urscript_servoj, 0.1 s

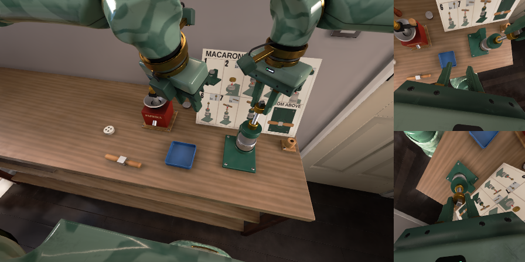R joints 118 25 -102 98 -104 103 -103, 459 -87 1108, 1 -2 -100, 62 78 -1, 27. L joints 118 36 -91 127 -117 97 38, 400 84 1141, 32 -15 -94, -41 -91 0, 35. Torso joints 351. Base. Camera 135 14 1381, 61 12 -78, 19 -98 0
servoj([2.0524, 0.4312, -1.7770, 1.7169, -1.8217, 1.8046, -1.7967]) # right
rq_move(193) # right
servoj([2.0650, 0.6361, -1.5886, 2.2210, -2.0420, 1.6856, 0.6713]) # left
rq_move(175) # left
set_torso([0.351])
set_base([0.000, 0.000, 0.0000])

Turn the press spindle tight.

servoj([2.0279, 0.4373, -1.7452, 1.7238, -1.8570, 1.8241, -1.3044]) # right
rq_move(226) # right
servoj([2.0645, 0.6380, -1.5887, 2.2215, -2.0420, 1.6849, 0.6704]) # left
set_base([0.000, 0.000, 0.0001])
